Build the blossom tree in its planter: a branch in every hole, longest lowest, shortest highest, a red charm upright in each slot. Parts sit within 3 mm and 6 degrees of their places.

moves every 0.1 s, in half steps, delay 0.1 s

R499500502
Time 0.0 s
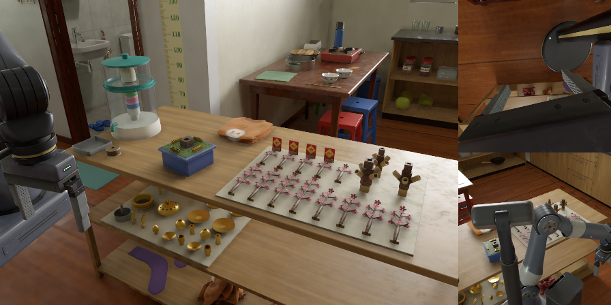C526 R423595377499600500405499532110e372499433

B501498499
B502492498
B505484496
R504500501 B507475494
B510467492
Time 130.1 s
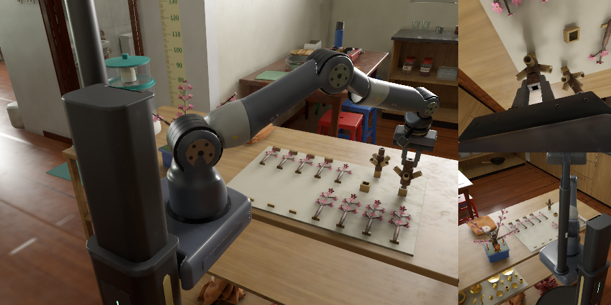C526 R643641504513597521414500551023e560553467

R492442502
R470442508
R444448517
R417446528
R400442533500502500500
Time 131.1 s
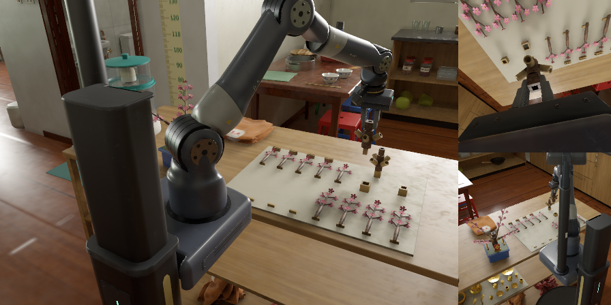C526 R608611517514597522415500553023e532518468

R391448539502504501500
R388448539
R389450537499504502500
R389450537
R388448539502504501500
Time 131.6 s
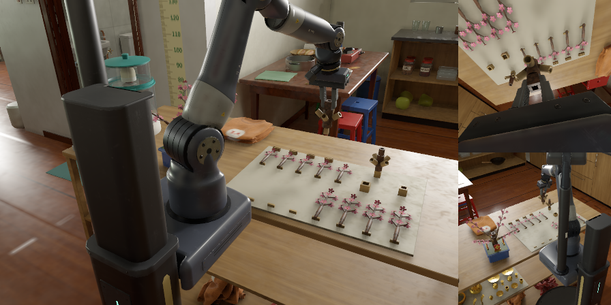C526 R577597528515597521417501556023e510504466

R389448540502504501500
R389450537501504503500
R391454539501504503500
R387454541500504500500
R384458541500504500500
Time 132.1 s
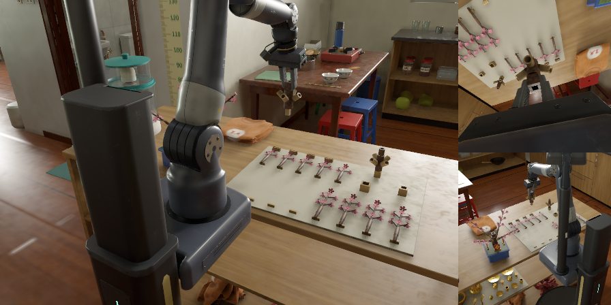C526 R547584539516597521420500559023e493499460

R384464541501504503500
R384472541501504503500
R384478541502504501500
R381486542502504501500
R380494543
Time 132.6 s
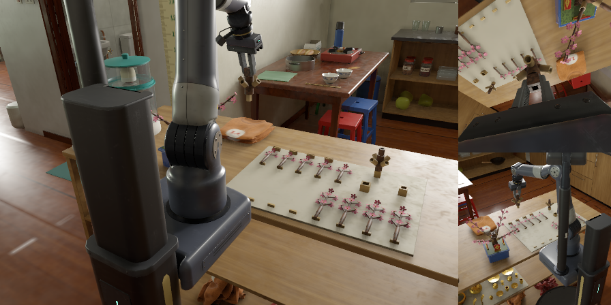C526 R514575551517597520422501563023e484497459

R383504543499502502500
R384514541499504502500
R384526541
R388536539502502501500
R395544536502502501500
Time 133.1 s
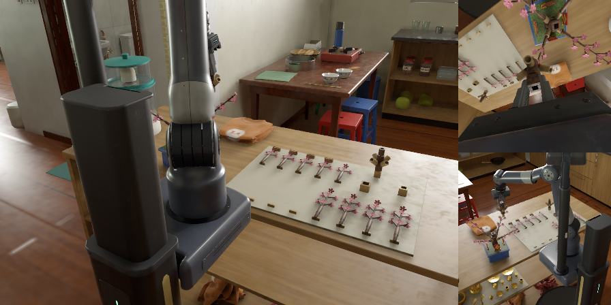C526 R482577563518597519424501565023e477500470

R410546532502502501500
R435538523
R461526514
R482512505
hold
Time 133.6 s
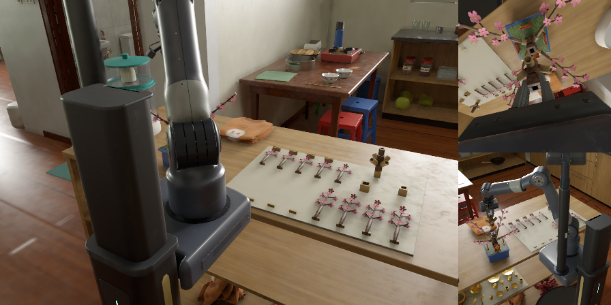C526 R460588571518596519425501567023e469506481

hold
hold
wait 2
R505500496
R507500497
R504498498
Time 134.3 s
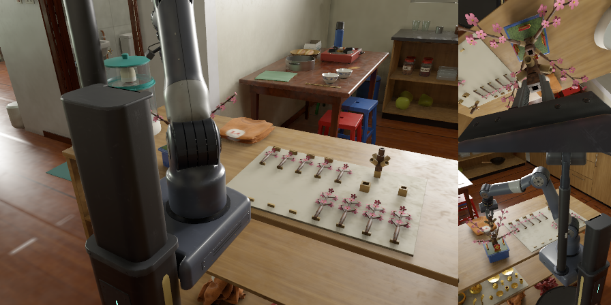C526 R459589571518596520425500566023e469506481

hold
hold
R499508494
R496520492
R494524491
R496522492
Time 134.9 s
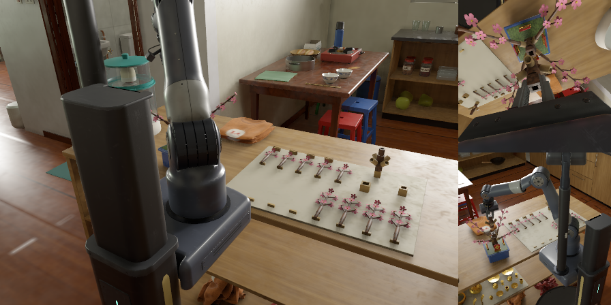C526 R459591570518596520425500566023e469506481

R499516494499500502500
R499512497
R501510498
R501510498
R502510497
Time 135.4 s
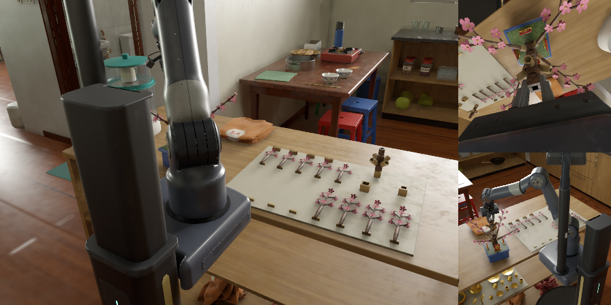C526 R458596570517597519425500566023e468507482

R502510497
hold
R501500498
hold
hold
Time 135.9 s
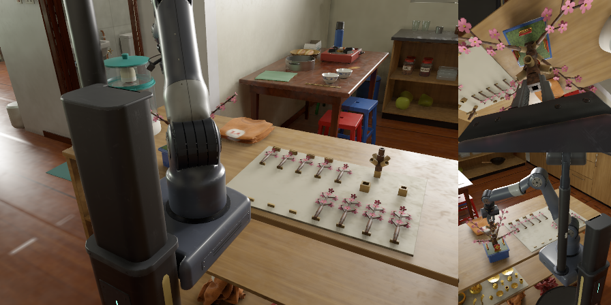C526 R458598570517597519425500566023e468507483

hold
R501506498
R501514498
R501518498
R502516497
R502512497
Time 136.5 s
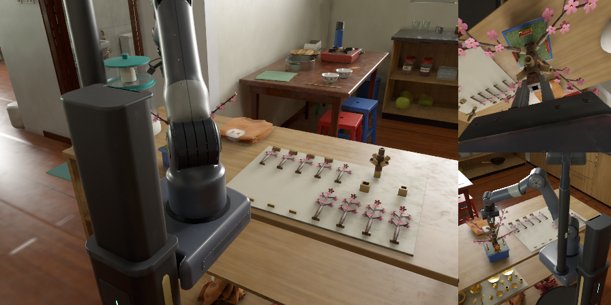C526 R458602570517597519425500566023e468508484

R501510498
hold
hold
R501498498
hold
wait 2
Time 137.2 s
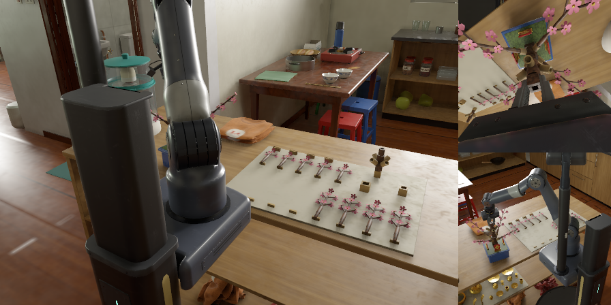C526 R458603570517597519425500566023e467508485

R501500498500500500519
hold
hold
R501498498
hold
hold
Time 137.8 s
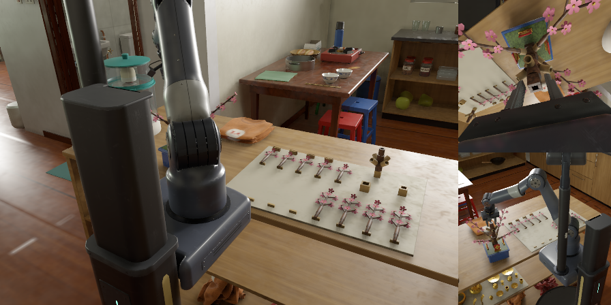C526 R458603570517597519425500566042e467508485

R497480493
R496462488500500500483
R500450483500502500500
R509450477500506500500
R542456461501516498500
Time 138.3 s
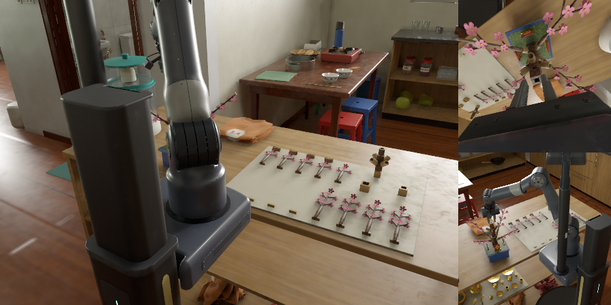C526 R458595567517597519426500567025e468506481

R577468441501526498500
R601486428501542498500
R606506425502556497500
R606524425501570496500
R603540425501578496500
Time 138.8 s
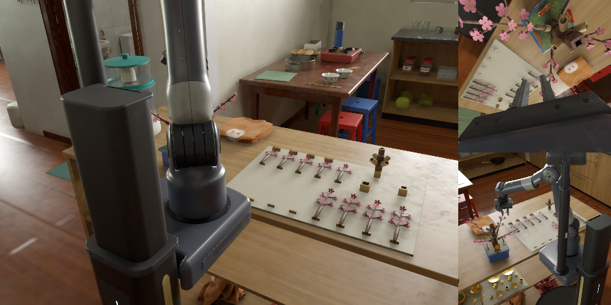C526 R478590552524596514450500587025e475499467

R599550427502580494500
R596554428499582494500
R593558428499584494500
R587560431497584493500
R584562432496584495500
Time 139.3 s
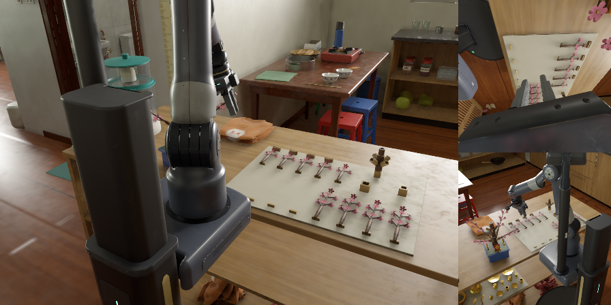C526 R507605530531595490532500595025e481499467

R587564431496584495500
R583562433496582495500
R584564432495582497500
R587566431495580497500
R587566431495578497500
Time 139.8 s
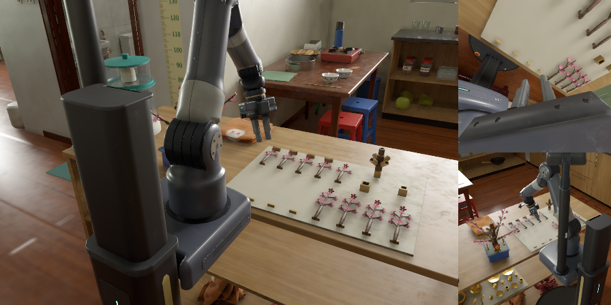C526 R530623512516593466590501543025e495505478

R585564433496574499500
R584564434496568499500
R587564434496564499500
R585562437496558499500
R583558440498550499500
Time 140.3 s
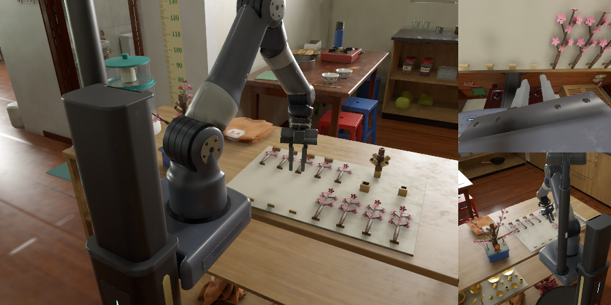C526 R553641493490591459597501477025e521517483

R578552444498540499500
R557538457498528499500
R535526473498516499500
R516510487498506499500
R505502496
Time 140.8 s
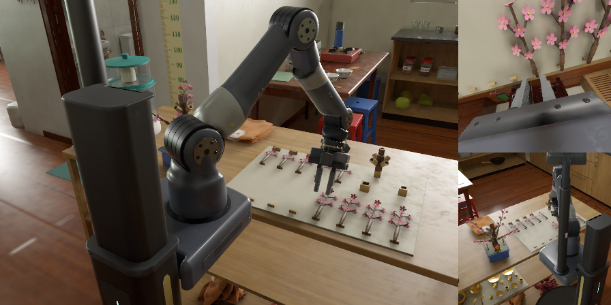C526 R569652482478590462586500450025e540530478

hold
hold
hold
hold
R497498501
R496498499
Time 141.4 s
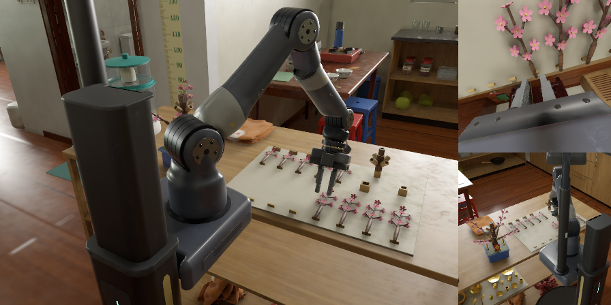C526 R569652482478590462587500450025e540530478

hold
hold
hold
R496516495
R494532488
R491540484
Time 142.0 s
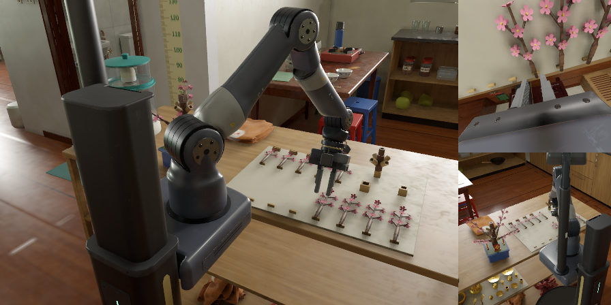C526 R569653481478590462587500450025e541531478

R492540487
R494538491
R498532496
R498526499
R498522499
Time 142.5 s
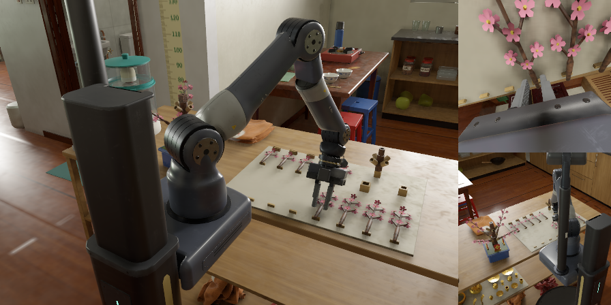C526 R567664479478590462587500450025e545537480

R498512499
hold
hold
R498500499500502500475
hold
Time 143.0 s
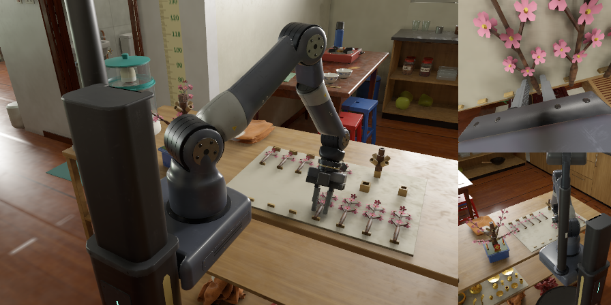C526 R567667479478590462586500450025e546539481

hold
hold
hold
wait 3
R498478499
R496458502
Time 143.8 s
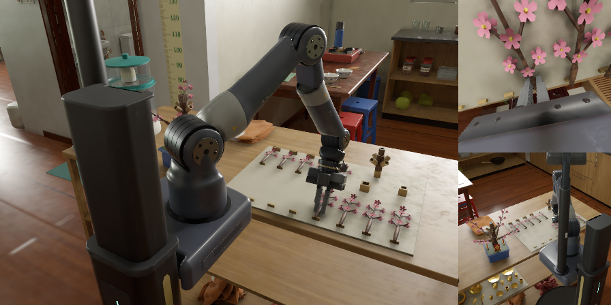C526 R567667479478590462586500449010e546540481

R480448511503496499500
R464448524503494499500
R441442539504490498500
R421436555507486497500
R412434561509484497500
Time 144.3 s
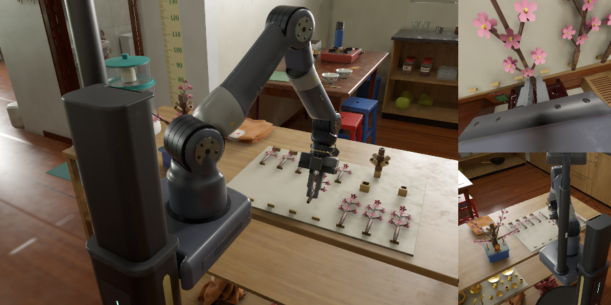C526 R560654484481591463589500453010e536528481

R414434562509480497500
R414432562511476498500
R414432562514472497500
R412434563517470497500
R411434565517468497500
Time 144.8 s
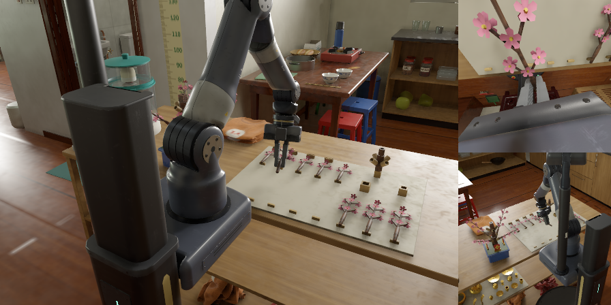C526 R536636501492595469596500473010e511511480

R414434562517468500500
R412434563519466501500
R412436563518466503500
R411434565518464503500
R413434566519464504500
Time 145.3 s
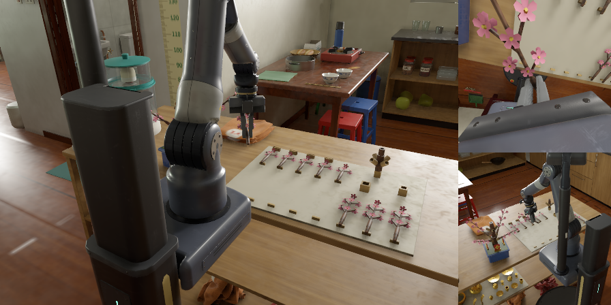C526 R512618519501599484600500505010e490501471

R410434567518464505500
R410438567517466507500
R407440567517466507500
R405444571516466509500
R403450569515466510500
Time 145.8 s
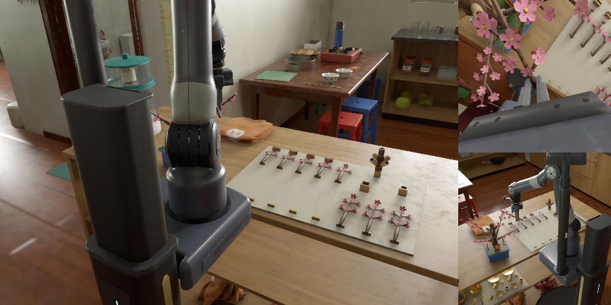C526 R486600538500600501592499538010e481499464

R399456572515468510500
R398460573515470510500
R397468572513472509500
R397476572512474511500
R402488568510478510500
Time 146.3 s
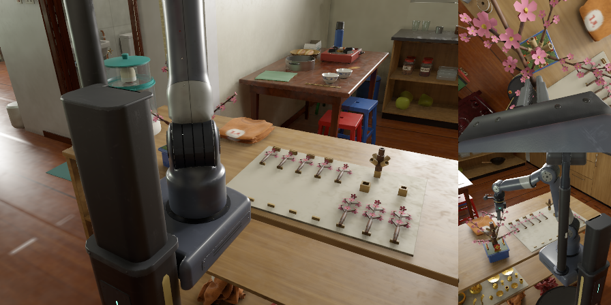C526 R458589557490599512577500564010e475501472

R411498562509480508500
R434502547505488506500
R460504530504494505500
R483502515
R497500505502498501500
